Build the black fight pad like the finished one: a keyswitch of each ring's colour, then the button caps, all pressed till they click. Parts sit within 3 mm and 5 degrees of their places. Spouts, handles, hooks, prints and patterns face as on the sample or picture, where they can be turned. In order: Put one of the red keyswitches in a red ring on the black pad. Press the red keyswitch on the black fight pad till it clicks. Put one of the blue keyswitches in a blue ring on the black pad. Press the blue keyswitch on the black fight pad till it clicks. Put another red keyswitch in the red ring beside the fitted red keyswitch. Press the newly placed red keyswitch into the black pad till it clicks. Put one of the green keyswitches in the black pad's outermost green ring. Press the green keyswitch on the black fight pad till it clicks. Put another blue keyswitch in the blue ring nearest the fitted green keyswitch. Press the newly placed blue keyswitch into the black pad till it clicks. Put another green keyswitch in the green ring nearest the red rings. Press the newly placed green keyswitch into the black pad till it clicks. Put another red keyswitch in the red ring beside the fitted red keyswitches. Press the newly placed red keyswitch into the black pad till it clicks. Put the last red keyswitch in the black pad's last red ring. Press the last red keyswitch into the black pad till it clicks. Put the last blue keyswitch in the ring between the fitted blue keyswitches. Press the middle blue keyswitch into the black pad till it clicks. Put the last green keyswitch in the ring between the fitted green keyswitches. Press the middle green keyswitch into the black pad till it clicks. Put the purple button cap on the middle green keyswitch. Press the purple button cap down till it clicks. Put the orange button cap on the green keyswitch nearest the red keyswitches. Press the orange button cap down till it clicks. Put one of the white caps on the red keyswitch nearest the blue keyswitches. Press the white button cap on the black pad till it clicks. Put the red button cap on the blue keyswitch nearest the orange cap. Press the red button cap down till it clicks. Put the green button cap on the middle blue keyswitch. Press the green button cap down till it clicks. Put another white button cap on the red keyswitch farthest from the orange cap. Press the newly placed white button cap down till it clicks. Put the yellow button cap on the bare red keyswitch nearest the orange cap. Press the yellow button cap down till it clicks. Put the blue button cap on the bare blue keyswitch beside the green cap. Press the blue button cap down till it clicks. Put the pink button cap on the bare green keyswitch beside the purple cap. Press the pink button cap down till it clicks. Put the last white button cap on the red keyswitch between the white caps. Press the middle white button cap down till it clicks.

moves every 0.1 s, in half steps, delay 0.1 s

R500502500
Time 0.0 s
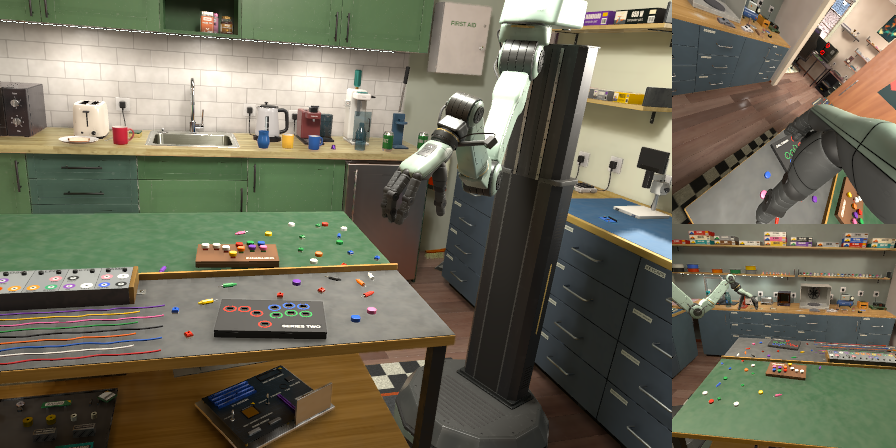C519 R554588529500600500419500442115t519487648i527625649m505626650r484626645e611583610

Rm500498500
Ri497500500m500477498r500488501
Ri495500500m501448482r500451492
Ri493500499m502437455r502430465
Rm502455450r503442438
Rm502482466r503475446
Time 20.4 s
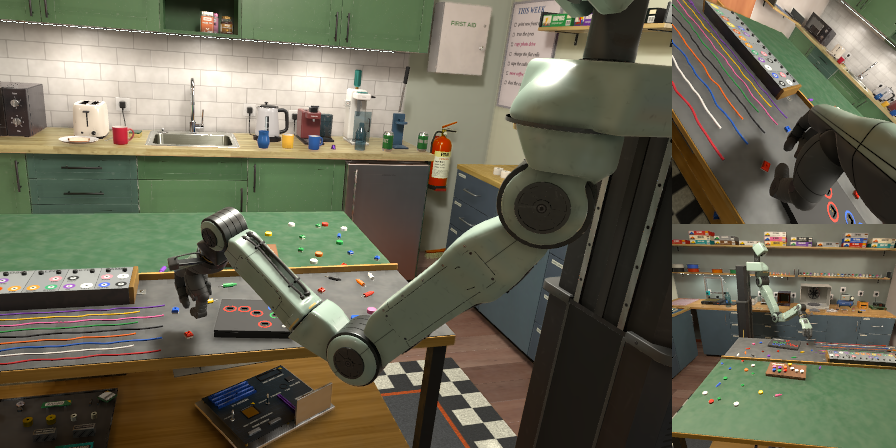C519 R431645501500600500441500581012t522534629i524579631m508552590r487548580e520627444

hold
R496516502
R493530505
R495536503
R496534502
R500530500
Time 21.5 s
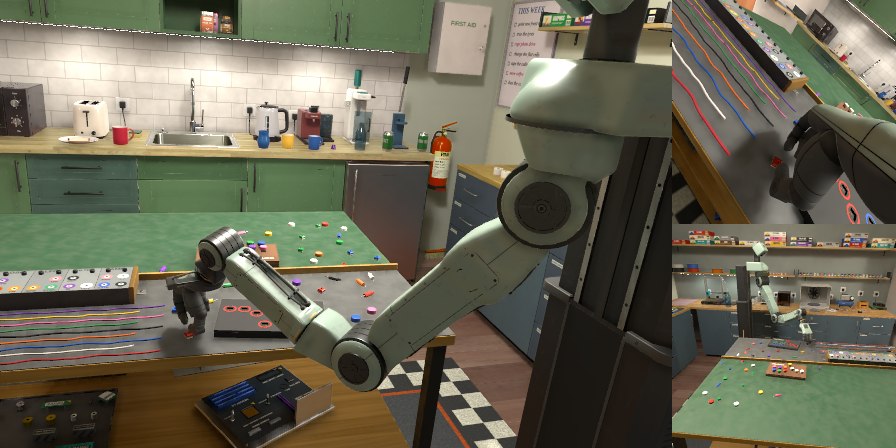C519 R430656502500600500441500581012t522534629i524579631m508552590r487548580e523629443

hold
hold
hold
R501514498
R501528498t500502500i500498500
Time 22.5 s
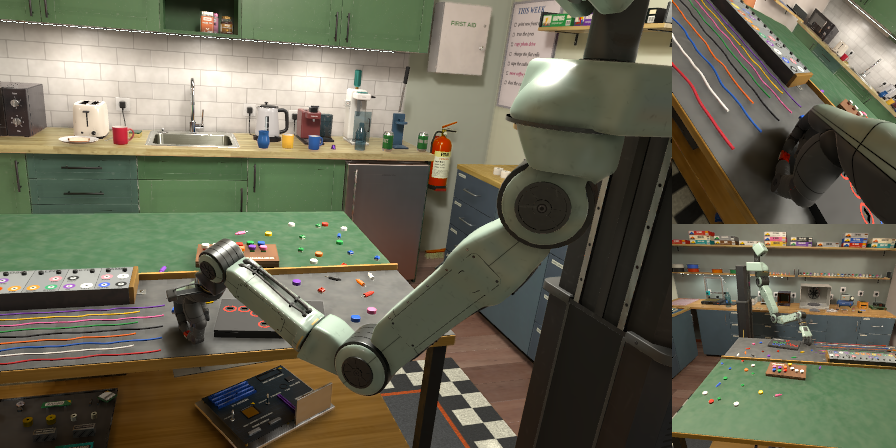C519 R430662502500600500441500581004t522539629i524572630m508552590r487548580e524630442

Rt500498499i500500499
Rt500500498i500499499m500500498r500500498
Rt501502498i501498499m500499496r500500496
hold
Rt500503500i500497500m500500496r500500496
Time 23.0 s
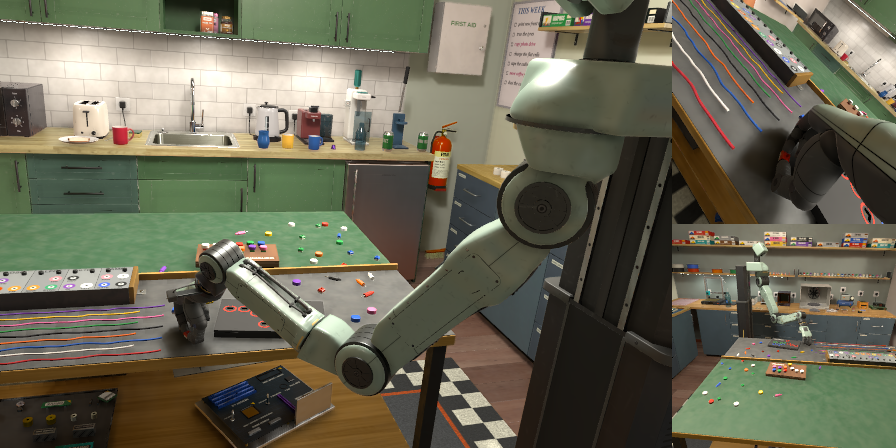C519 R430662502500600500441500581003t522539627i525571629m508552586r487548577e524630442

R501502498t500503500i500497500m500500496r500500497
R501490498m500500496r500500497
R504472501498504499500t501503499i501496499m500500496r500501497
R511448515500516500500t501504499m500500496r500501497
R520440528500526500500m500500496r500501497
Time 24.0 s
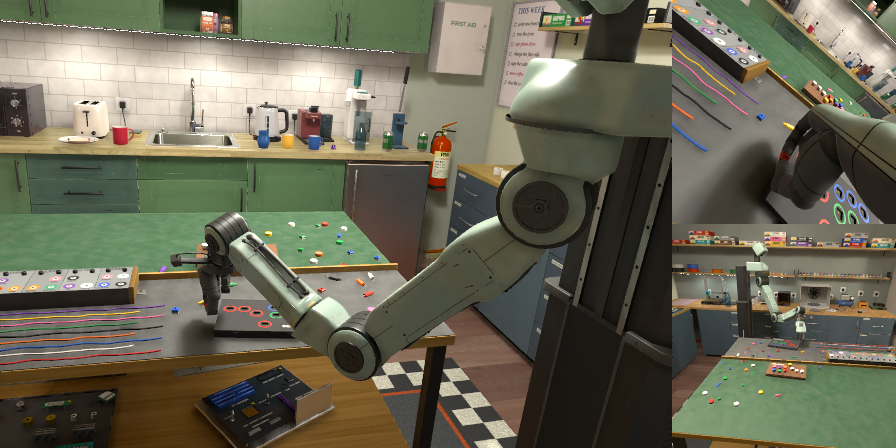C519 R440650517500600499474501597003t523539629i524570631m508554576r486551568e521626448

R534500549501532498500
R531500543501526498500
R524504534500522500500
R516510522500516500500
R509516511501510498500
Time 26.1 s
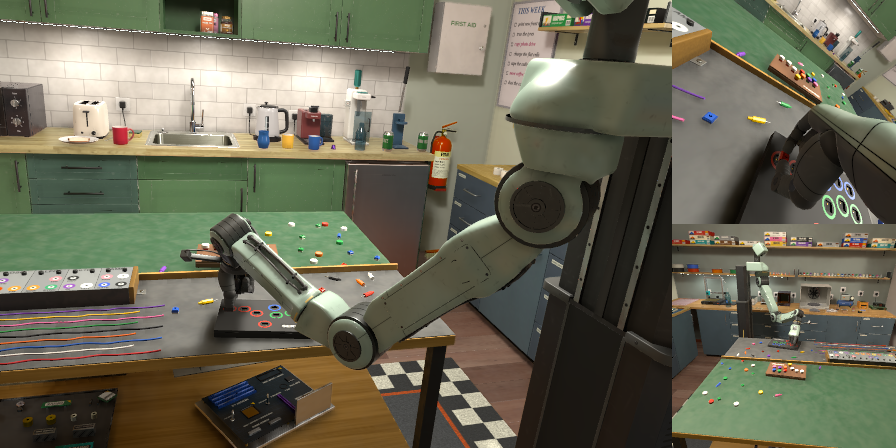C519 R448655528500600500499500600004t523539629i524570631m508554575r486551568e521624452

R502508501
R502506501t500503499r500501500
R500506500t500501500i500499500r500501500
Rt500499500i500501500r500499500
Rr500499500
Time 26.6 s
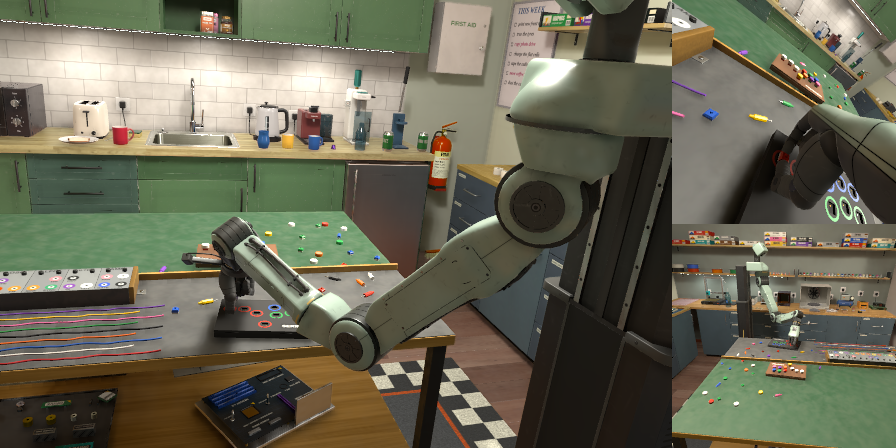C519 R449656528500600500497500600005t522538629i524570631m508554575r486551568e522625452

R500500500i500501500
R500498500t500499499i500502500
R500494500t500497500i499504500
R500484500499500502500t500494500i499508500m500499504r500499503
R500478500t500496500i499506500m500498508r500499506
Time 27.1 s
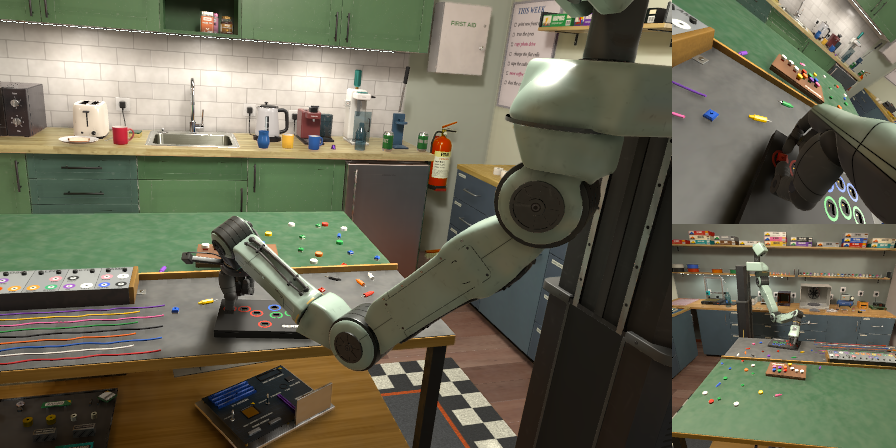C519 R448655528500600500497500600011t522535629i524575631m508554576r487550568e521624452

R500484500t500499500i500503500m500498509r500499506
Rt500501500m500500508r500499507
Rm500500506r500499506
hold
R500498503m500500502r500500502
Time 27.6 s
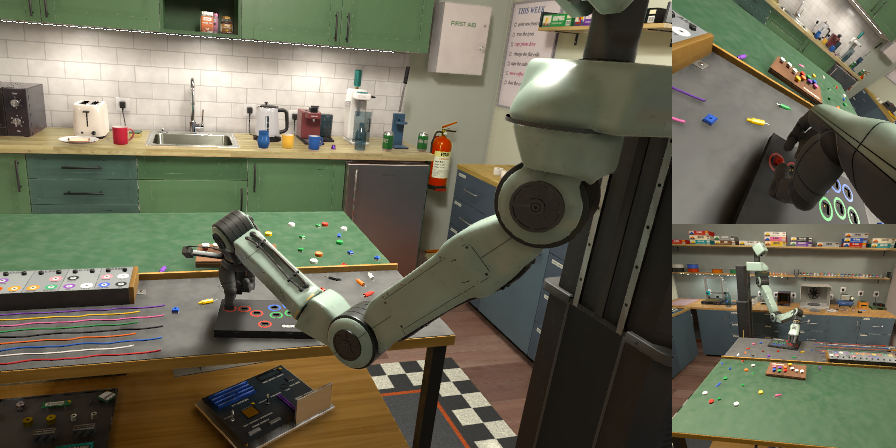C519 R448653528500600499497501600012t522534628i524579631m508552589r487548579e521624452

R500498518498500499500
R498500533
R496506526
R498514509499500502500
R501520498
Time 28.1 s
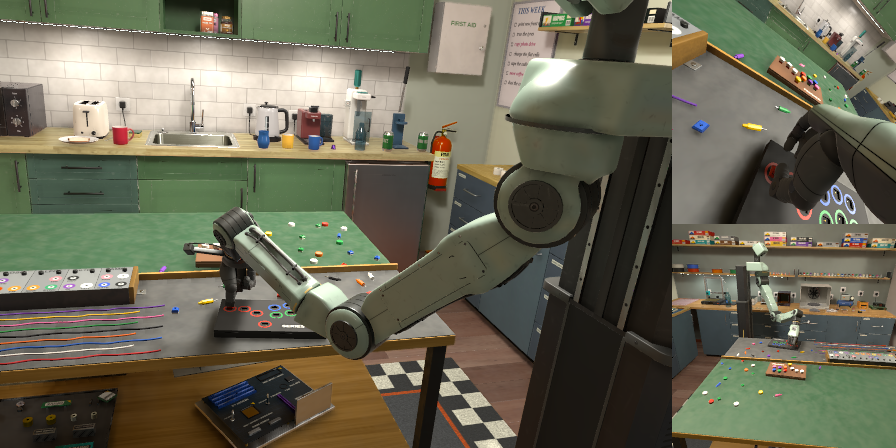C519 R448654533500600498497502600012t522535628i524579631m508552589r487549579e520621455

R503528497
R503538497t500499502
R503546497
R503546497t500497504
Rt501496506
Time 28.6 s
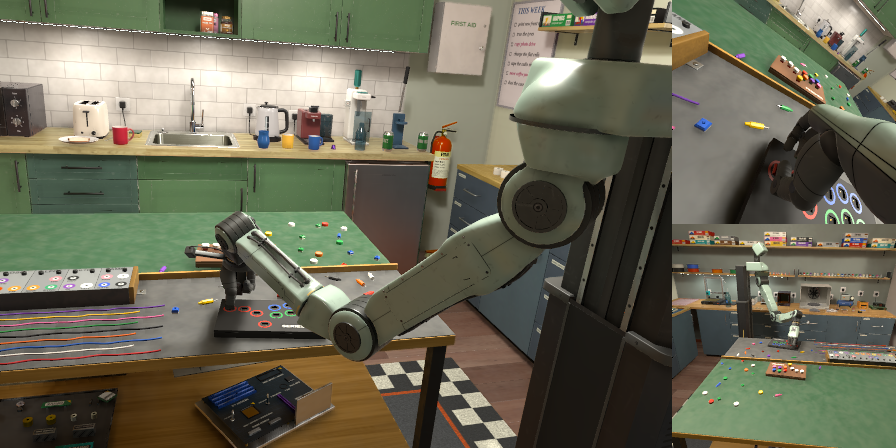C519 R448655532498600498497502600008t522538623i524579631m508552589r487549579e520622455

Rt501495507
Rt501494508
R502536501t501493509
R502510501t501492510
R497482503
R474472496t500491508
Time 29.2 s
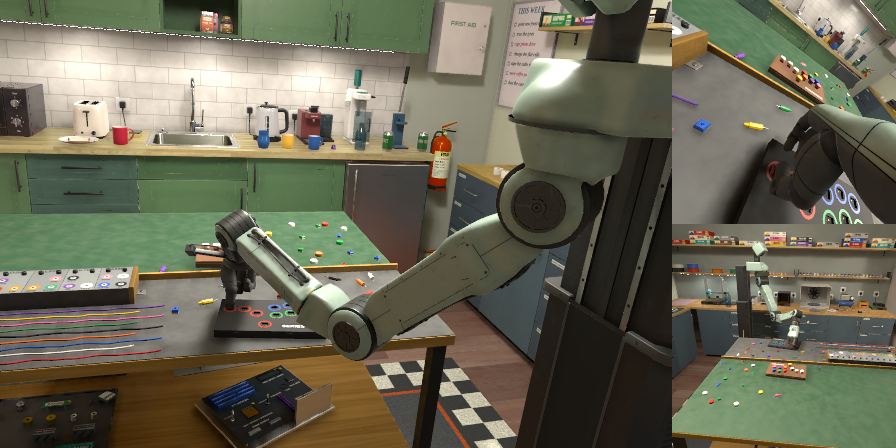C519 R448654533499600497498503600012t523534631i524579631m508552589r487549579e520621456

R448468489504498498500
R424478484504496498500t500502497
R410492485t500505495
R406502487502498501500
R413502490502496501500
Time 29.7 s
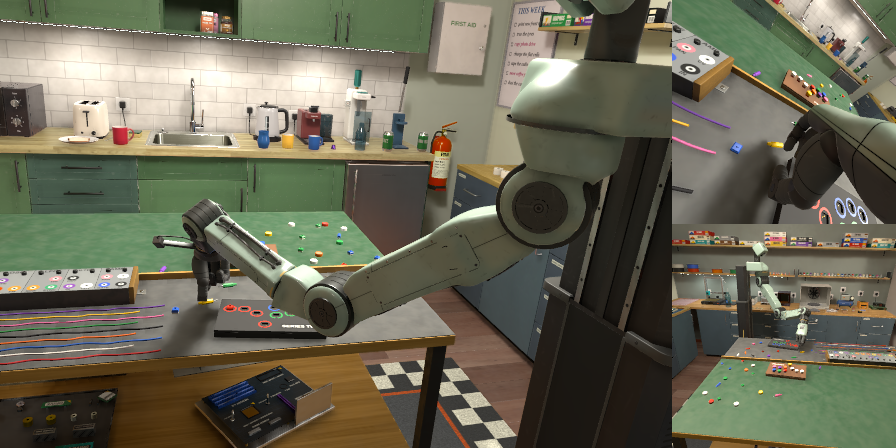C519 R427650529501600499495501600013t523533630i524579631m508552589r487549579e506608457

R430510492
R448520492
R471528496
R487526499
R497520500
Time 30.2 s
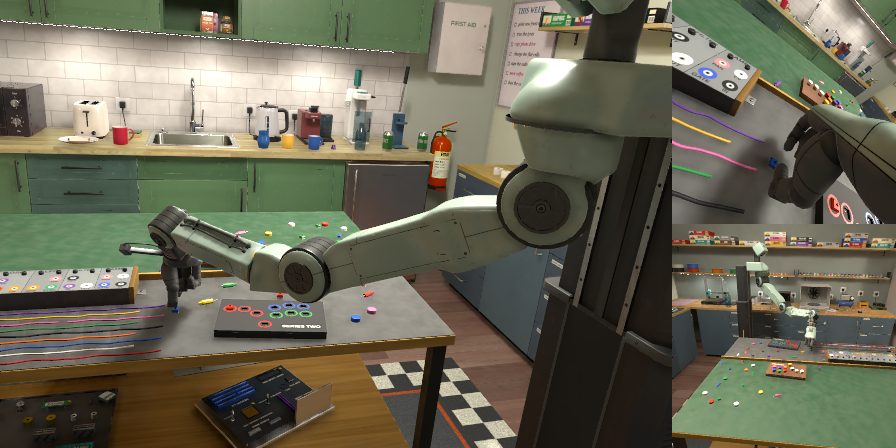C519 R415655528501600499494501600013t523533629i524579631m508552589r487549579e497596458

R500510500502500501500
R501506498
hold
hold
hold
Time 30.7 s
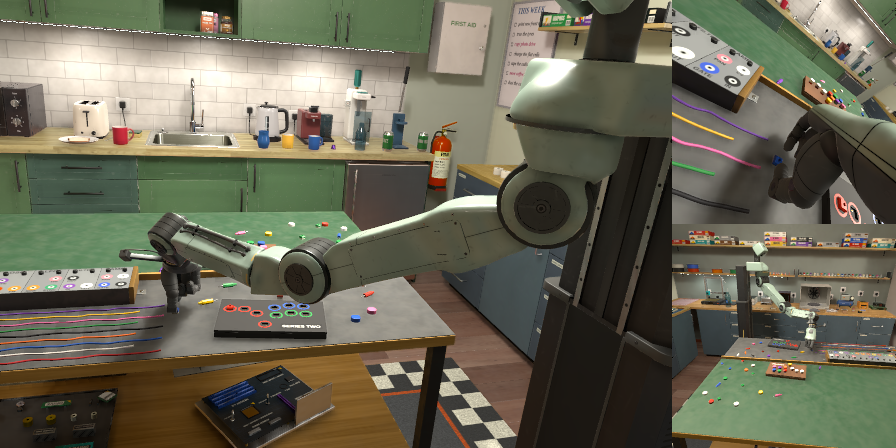C519 R415657528500600500494500600013t523533629i524579631m508552589r487549579e497596457

hold
R500514503
R500528503500498500500i500498500
R500528500t499503499i500495500
R500520500t499503499i500495500
R500510500t500504500i501495500
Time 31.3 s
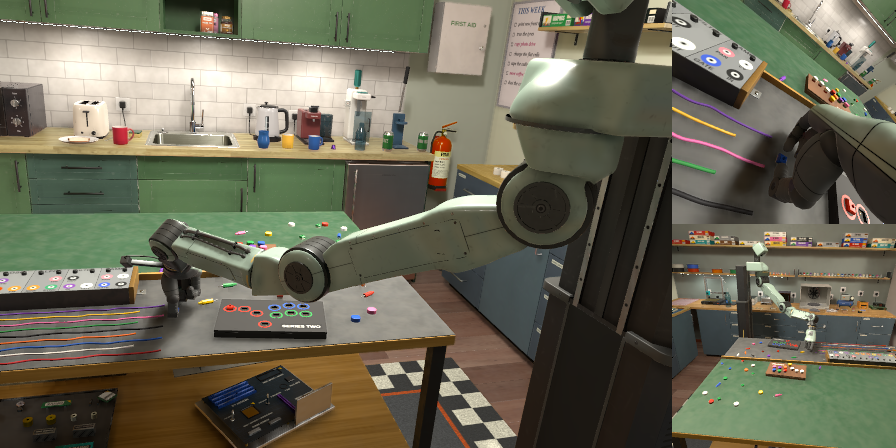C519 R415661528500600500493500600010t522535629i524575631m508552589r487549579e497595458

Rt500503500i501495500
Rt500503500i500495500
Ri500495500
Rt500499499i500499499
Rt501502498i501498498m500500497r500500497
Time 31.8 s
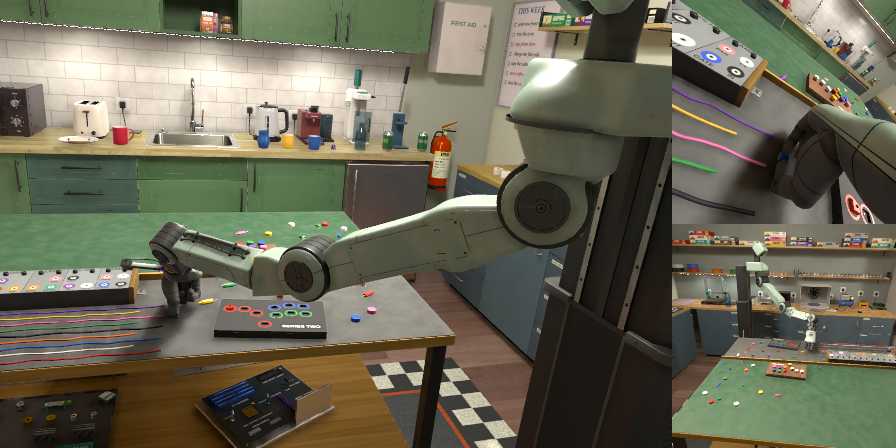C519 R415662528500600500493500600004t522538629i524570631m508552589r487549579e497595458

Rt501503498m500500496
Rt500504498i500497499r500500496
R500498500t500504499i500496499m500500496r500500497
R500484500m500500496r500500497
R503468500m500500496r500500497
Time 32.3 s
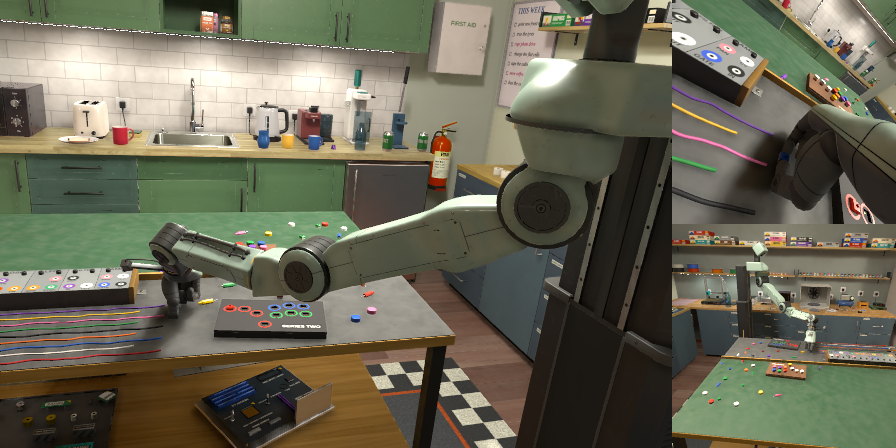C519 R415662528500600500493500600003t522539628i524569630m508552584r487549574e497596458

R517456502m500500496r500501497
R533454502500502500500
R546458503m500500496r500501497
R561474506500502500500
R577492506m500501498r500501497
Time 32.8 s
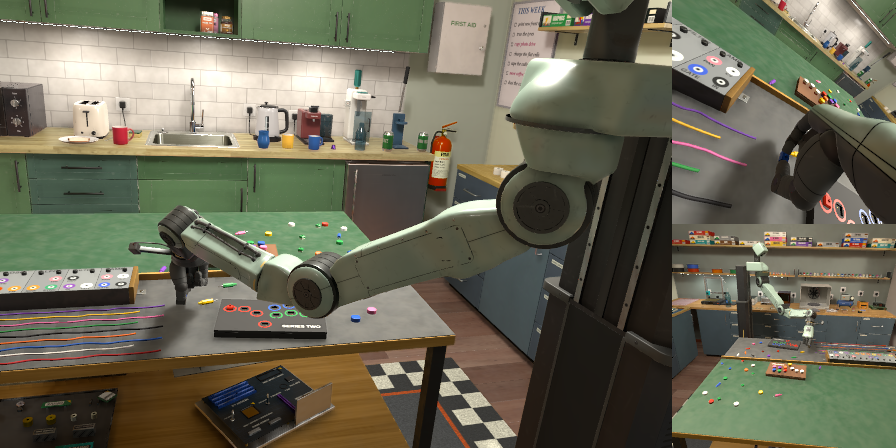C519 R423650529499600500494500600003t522538628i524569630m508552578r487550570e505607456

R590500507498502499500
R598500509498504499500
R603500510
R604502509500504497500
R603502507
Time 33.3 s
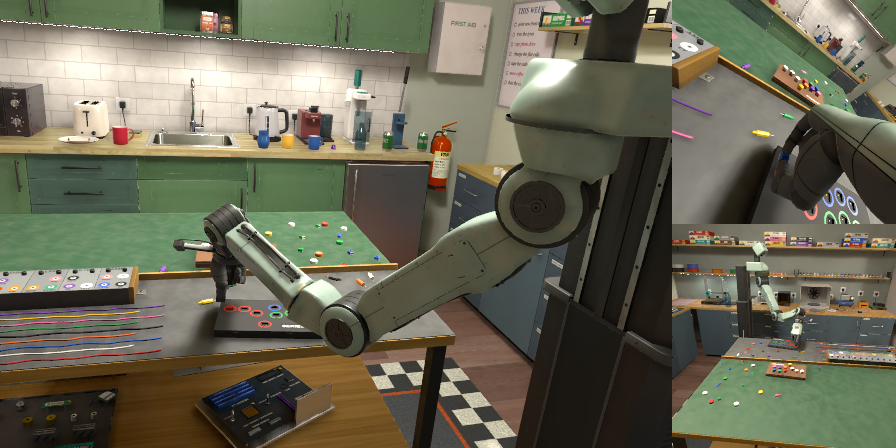C519 R448650531499600500496500600004t522538628i524569630m508553576r487551568e522624454

R601502509
R590502510498502499500
R576502508498504499500
R551508505
R529516504
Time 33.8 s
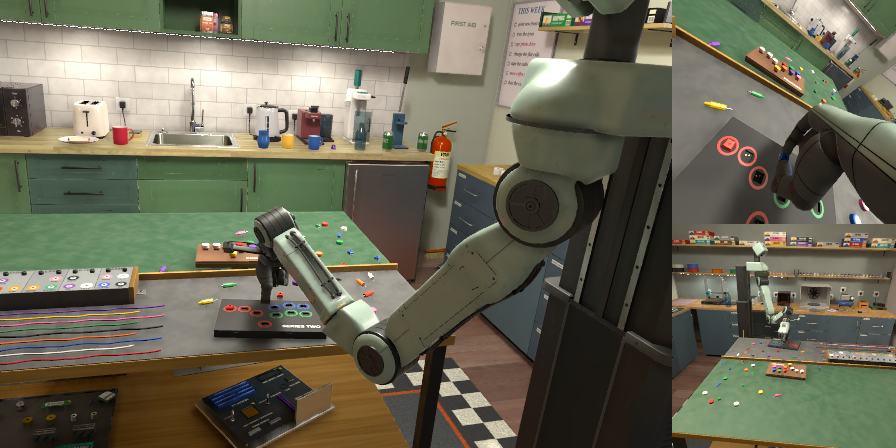C519 R472650532499600500499500600004t522538628i524569630m508553576r487551568e535633451

R513518501
R504512501
R502508501
R500506500
R500506500
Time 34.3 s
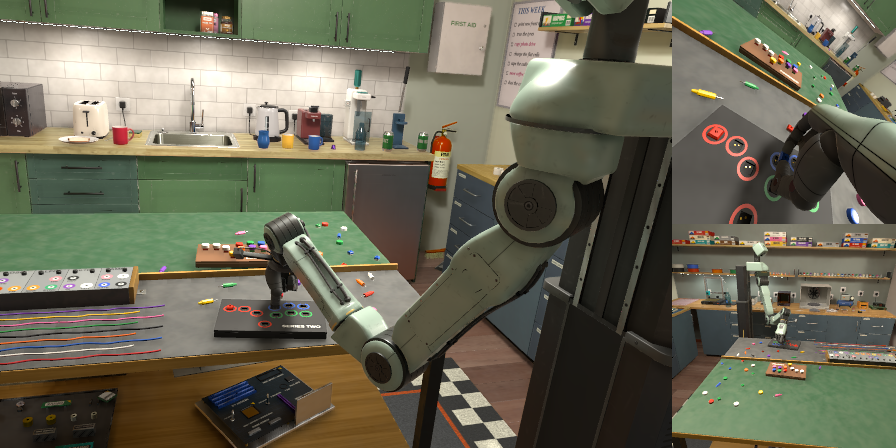C519 R475654533500600500499500600004t522538628i524569630m508553576r487551568e537634450

hold
hold
hold
R500504500
R502508501
R502508501
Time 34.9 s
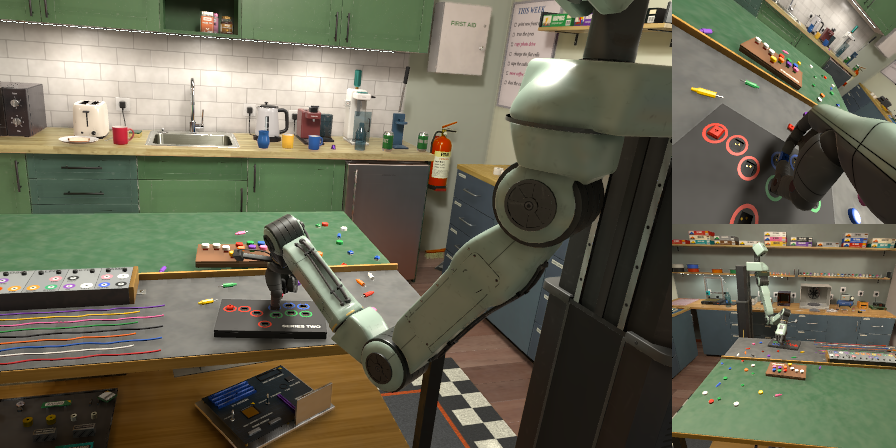C519 R475655533500600500499500600004t522538628i524569630m508553576r487551568e537634450

R500506500t500503499m500501499r500501500
R500504500t500501500i500499500m500500499
R500504500t500499500i500501500m500499500r500499500
R500500500m500499501r500499500
Rt500499500i500501500
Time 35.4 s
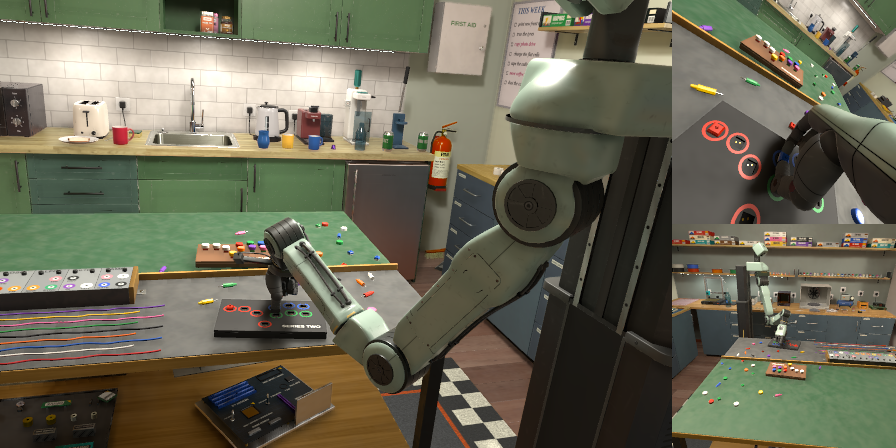C519 R475656533500600500499500600005t522537629i524570630m508553576r487551568e538634450

R500498500t500499500i500501500
R500494500t500497500i499503500
R500484500t500495500i499507500m500500504r500499503
R500476500t500497500m500500507r500499506
R500484500t501500500m500499508r500499506
